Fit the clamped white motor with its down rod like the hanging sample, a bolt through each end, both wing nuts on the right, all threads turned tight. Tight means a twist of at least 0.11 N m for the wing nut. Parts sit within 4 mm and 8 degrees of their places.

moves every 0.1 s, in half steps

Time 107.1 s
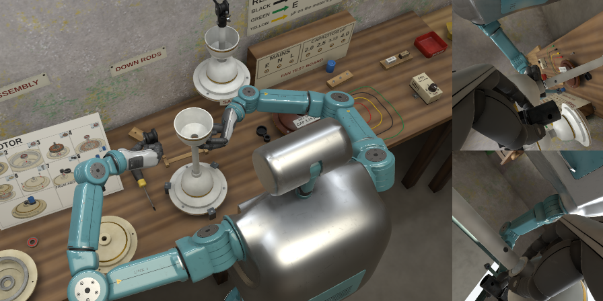C558 R482815458406484471530499405016t515525624i515568625m506545562e590822490 L451802444510547588401500512011t515471624i516435625m507455563e424797339

hold
R500500500
R497504501501500498500
R497508501
R498510499
R500512500
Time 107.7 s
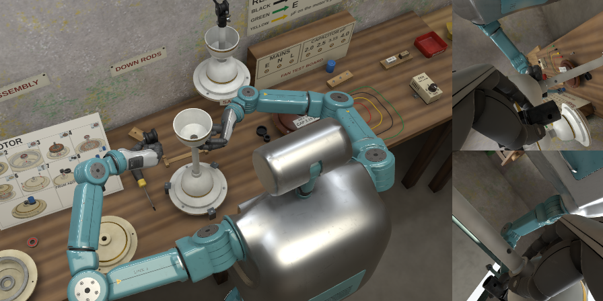C558 R481816458406484471530499405016t515525624i515568625m506545562e589823490 L451802444510547588401500512011t515471624i516435625m507455563e424797339

R500512500
R500512500
R500512500 Lt502484495
R500510500
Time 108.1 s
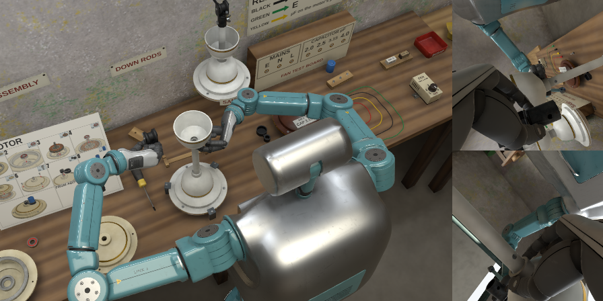C558 R481819458406484470530499405016t515525624i515568625m506545562e589824490 L451802444510547588401500512011t515471624i516435625m507455563e424797339

R500506500
hold
hold
R500502500
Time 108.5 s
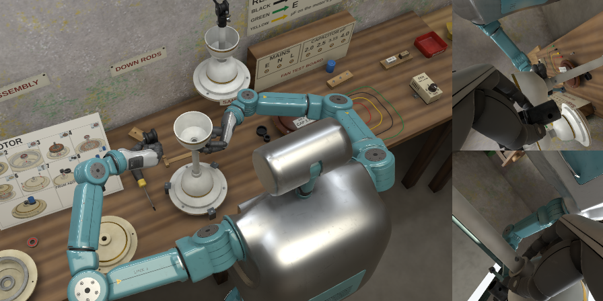C558 R481820458406484470530499405016t515525624i515568625m506545562e589824489 L451802444510547588401500512011t516471624i516435625m507455563e424797339

R500516500
R500536500
R501560498
R501576498
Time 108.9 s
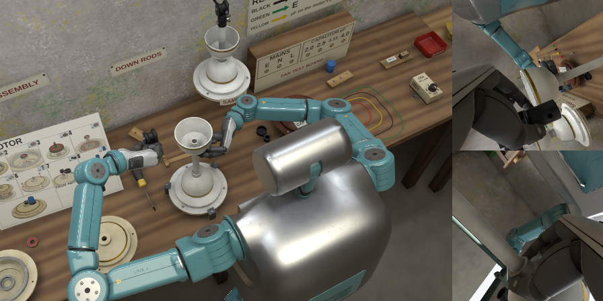C558 R481829458406484470530499405016t515525624i515568625m506545562e589828488 L451802444510547588401500512011t516471624i516435625m507455563e424797339

R500584500
R500586500
R500588500
R501586498
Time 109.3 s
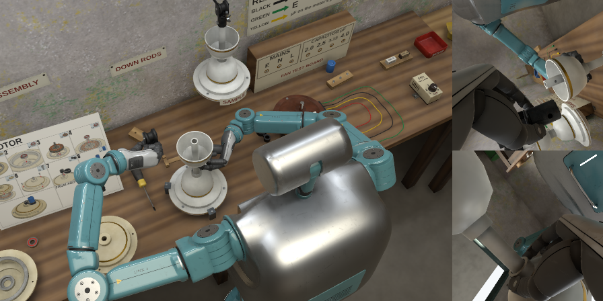C558 R481847458406484470530499405016t515525624i515568625m506545562e587836483 L451802444510547588401500512011t516471624i516435625m507455563e424797339

R500578500
R498566499
R498548499
R500530500
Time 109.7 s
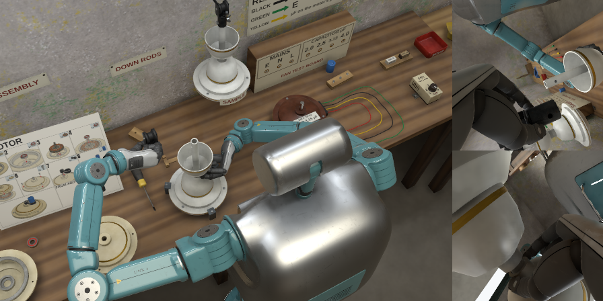C558 R481860458406484470530499405016t515525624i515568625m506545562e583841478 L451802444510547588401500512011t516471624i516435625m507455563e424797339

R500516500
R500510500
hold
hold
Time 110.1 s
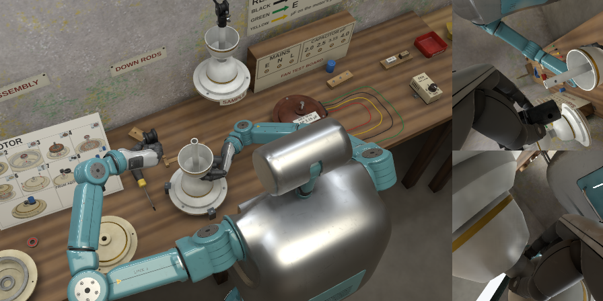C558 R481861458406484470530499405016t515525624i515568625m506545562e583842477 L451802444510547588401500512011t516471624i516435625m507455563e424797339

Rt502517496
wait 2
Rt501508498i501492498 L513500505
Rt499500500i500499500 L532500512501500498500
Rt500499500i500501500 L555500524501502498500
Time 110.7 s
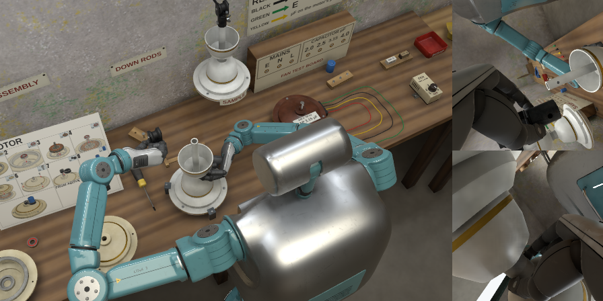C558 R481861458406484470530499405018t515524625i515569625m506545562e583842477 L455802446511546588401500512011t516471624i516435625m507455563e424798341

Rt500499500i500502500 L574502532
R500500500t500498500i500502500 L586504538501502498500
R502500501t500498500i500502500 L591504538501502498500e489528569
R510500503t500491500i500508500m500499504 L578512532501502498500
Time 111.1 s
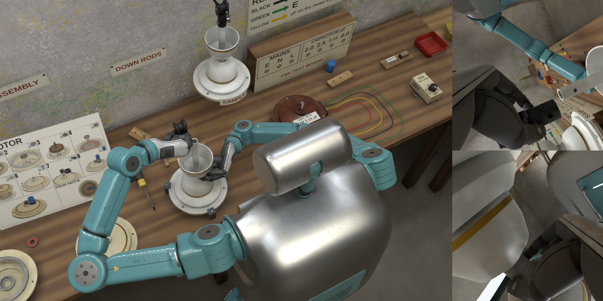C558 R482861458406484471530499405022t515522625i515572625m506545563e583842477 L473803454512546588401501513011t516471624i516435625m507455563e421805353

R521500507t500489500i500511500m500498507 L560518524501502498500
R537500510m500499508e536496517 L536520514
R549500514m500500507 L517518507
R554500517m500500505 L506512501
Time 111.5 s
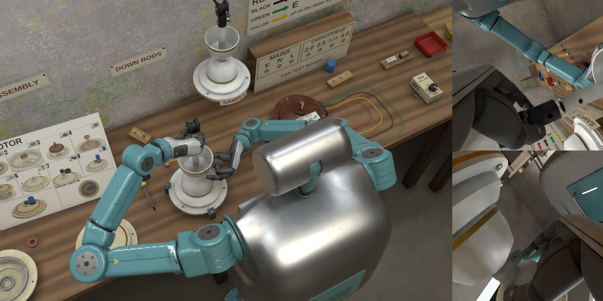C558 R490862461406485471530499405036t515512625i515582625m506544572e590841480 L480807457513546588401502514011t516471624i516435625m507455563e421808360

R553500516
R543500513
R529500509
R514500503
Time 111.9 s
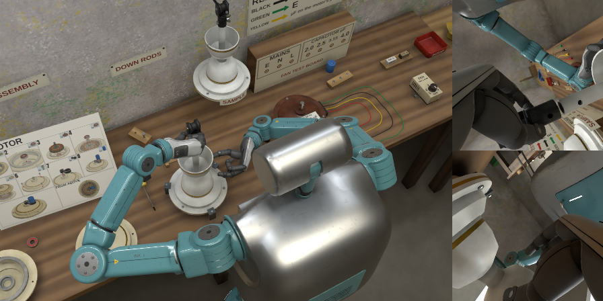C558 R498862463406484471530499405036t515511625i515582625m506543574e598841481 L480807456513546588401502514011t516471624i516435625m507455563e421808360

R504500500
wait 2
L499502502
L499506502
L499510502
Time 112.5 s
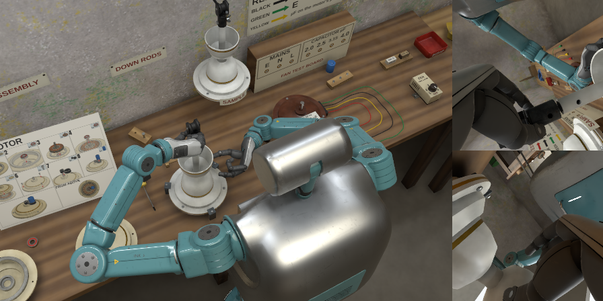C558 R498862463406484471530499405036t515511625i515582625m506543574e599841481 L480808457513546588401502514011t516471624i516435625m507455563e421808360

L500510500
L500512500
L500512500
L500512500
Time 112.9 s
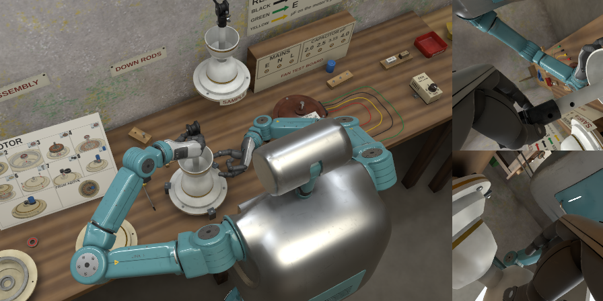C558 R498862463406484471530499405036t515511625i515582625m506543574e599841481 L480811457513546588401502514011t516471624i516435625m507455563e421809359

L500510500
L501512498
L501512498t500485496i502517494
L500512500
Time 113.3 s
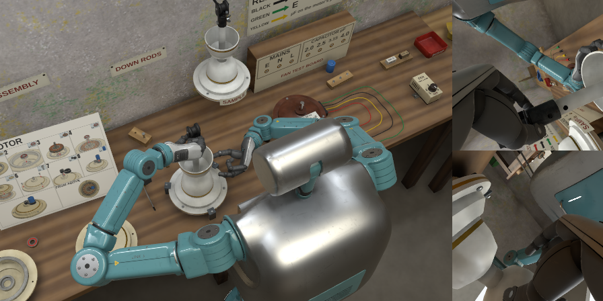C558 R498862463406484471530499405036t515511625i515582625m506543574e599841481 L480813457513546588401502514011t516471624i515435625m507455563e421810358

L500510500
L500510500
L500512500
L500512500
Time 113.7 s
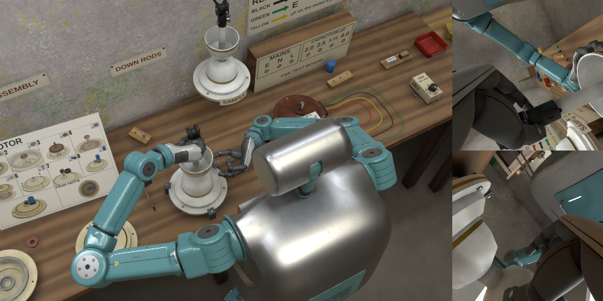C558 R498862463406484471530499405036t515511625i515582625m506543574e599841481 L480815457513546588401502514011t516472624i515436625m507455563e422811358

L500512500
L500510500
L500510500
L500510500
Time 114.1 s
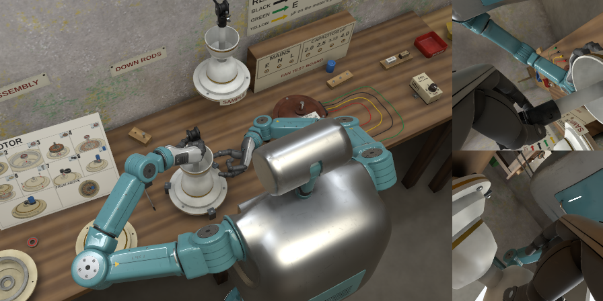C558 R498862463406484471530499405036t515511625i515582625m506543574e599841481 L480818457513546588401502514011t516472624i515436625m507455563e422811357

L500512500
L500510500
hold
L500498500
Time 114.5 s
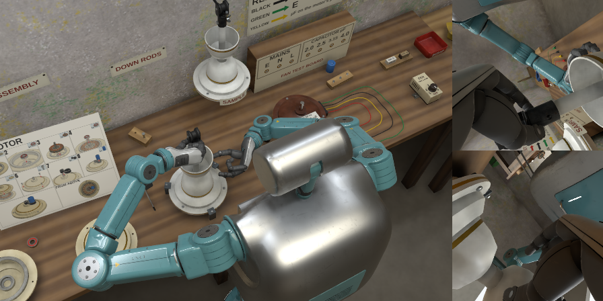C558 R498862463406484471530499405036t515511625i515582625m506543574e599841481 L480819457513545588401502514011t514472624i515436625m507455563e422812357

hold
hold
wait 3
Ri500501500
Rt500495500i499506501
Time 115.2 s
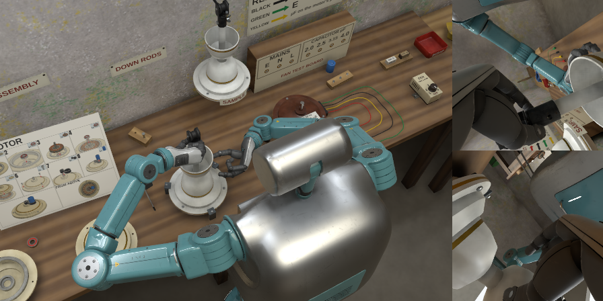C558 R498862463406484471530499405037t515511625i515583625m506543574e599841481 L480819457513546588401502514011t515472624i515436625m507455563e422812357

Rt500487501i499515501
Rt500480499i500520499
Rt501482498i501516497
hold
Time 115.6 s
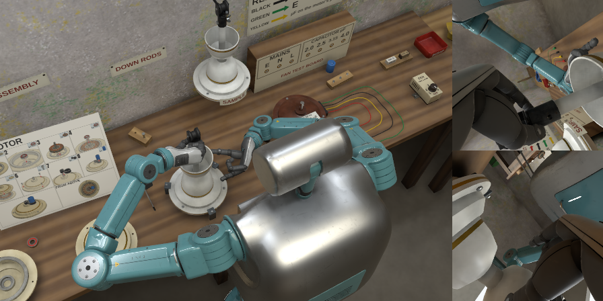C558 R498862463406484471530499405067t515491624i515603625m506543574e599841481 L480819457513546588401502514011t515472624i515436625m507455563e422812357

hold
hold
hold
R503500504498502499500t500504501i500494501 Lt501491498i502509498
R510498507496506495500t500510501i500488501 Lt500499500i500501500
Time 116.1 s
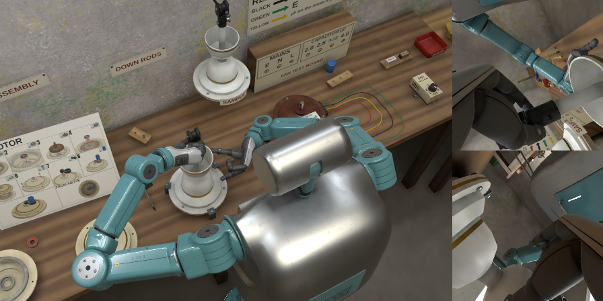C558 R498862464405485472529498404065t516491624i515599626m506543574e599841481 L480819457513546588401502514011t515472624i515436625m507455563e422812357

R517496515491512491500t500513501i500489500 Lt500501500i500499500
R525496522487518486500t500512499 Lt500502500i500499500
R534496531482526482500t500510493i500493490 Lt500502500i500498500
R541496535480532478500t499511487i500489483 Lt500502500i500498500
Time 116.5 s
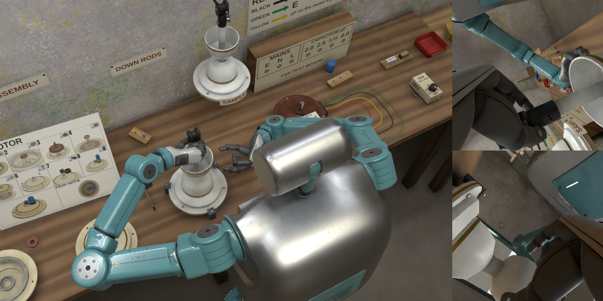C558 R504861470401494488513486402042t516507621i515585621m506543574e609840481 L480819457513546588401502514015t515475625i515433625m507455563e422812357

R546496537476534476500t500511484i501489484 Lt500507500i500492500m500501504
R548496538474534475500t500510488i501491491 L499500497t500512500i500488500m500501507
R546498537473536475500t501512493i501490497 L498500490t500510500m499502507
R545500535473536475500t501510497i501493499 L496500478498498499500m499500506
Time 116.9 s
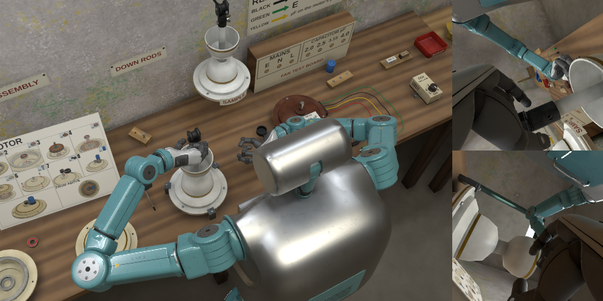C558 R514861478402512513483468407021t516521607i517572608m506543574e627837479 L480819456513546588401502514030t515485625i515422626m506457570e422811356

R546502533474536473500t501504499i501495499 L490500463496498498500i500498500m499500505
R545504530474536473500i500496500 L478504455493496496500m500499503
R544508528474534473500i500497500 L461516457483490493500
R543510525474534473500t500501500 L445530467472484490500t500495500i500503500m500500501
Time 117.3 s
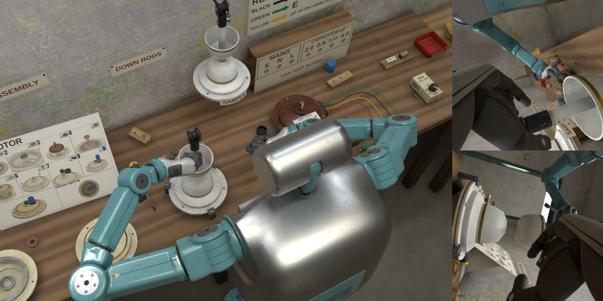C558 R524863485413536532454457422017t517523606i517567608m506543574e640831476 L473821447510553584401507508032t515486625i515421626m506456574e423804344

R542512524475534474500t500504500 L430542484464478488500t500490500i500509500
R541516521476536472500t500501500i500499500 L419550501460472486500t500498500i500503500
R542520519474536471500t500503499i501496499m500500499 L418554518457466487500t501494499i501506499m500500499
R543522518474536473500t500499500i500499500m500500501 L423554536458464490500t500499500i500503500m500499500
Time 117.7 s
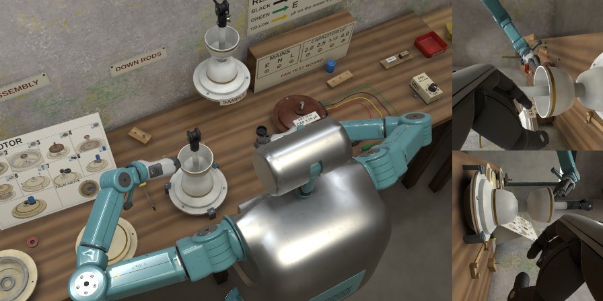C558 R533868490433559544427457446013t517526606i518565607m506543573e649825473 L457833447501575567403515484022t515479624i516427625m506457574e423803343

R545528517475536474500t500503499i500497499m500500499 L430548556463462492500t500496500i500505500
R546530515476536472500t500501501i499502501m500500501 L438546572469462495500t500497500m500500501
R547534513476536472500 L448542583474460498500t500496500i500504500e495536588
R547536513475538474500 L455540591478458500500t500495499i500506499m500500499
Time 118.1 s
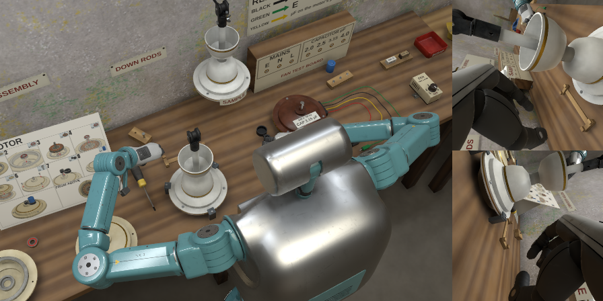C558 R544875493459578546409467475012t517527607i517566608m506543574e653821471 L444843462488588547412513455016t515476624i516432625m506457574e422813359

R552540513476540476500i500501500 L462540595482458500500t500499500i500502500m501500500
R552542513478540477500 L467544598485458499500t500497499i500504499m500500499
R553546512478540477500 L473548599488456501500t501491498i501508498m500500498
R554548512478540477500 L477552596490452502500t500499500i500501500m499500500
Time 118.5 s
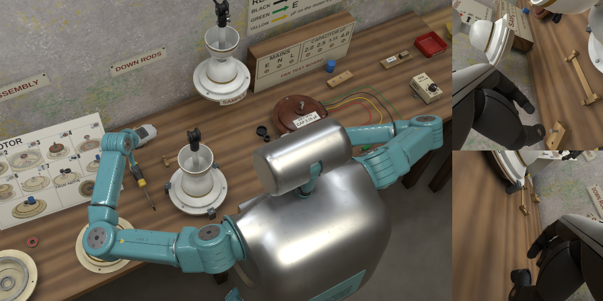C558 R556885496486591540402481508012t517527607i517567608m506543574e655822468 L437853481477593531430507429007t516469623i516439624m506457573e424818378

R554548512479540480500 L482558592492450503500t499502501i499496501m500500501
R551546511478538482500 L485562589492448503500
R543542509481532485500 L489570587495446502500
R537534508486526488500 L492574581496446503500t500501500
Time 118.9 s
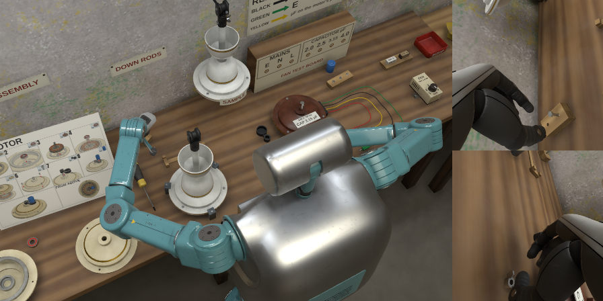C558 R567895497506596527406496534012t517527607i517567608m506543574e655823467 L433867498469594514462501407013t515473624i515433625m506457574e432823397

R524522506491518491500 L494574571497448501500
R514512503496510495500 L496568563499452502500
R506506501499504497500 L499554549500464500500
L500534534502476501500
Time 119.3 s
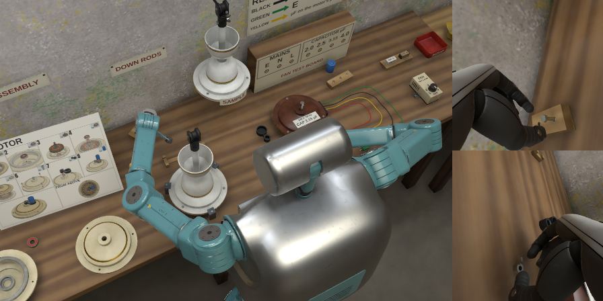C558 R570897498511597524409500541012t517527607i517567608m506543574e655824467 L432880510467594502492499400013t515473624i515433625m506457574e445827412

R500500500500500500500 L501514516502488501500
hold
L502500501502500501500
hold
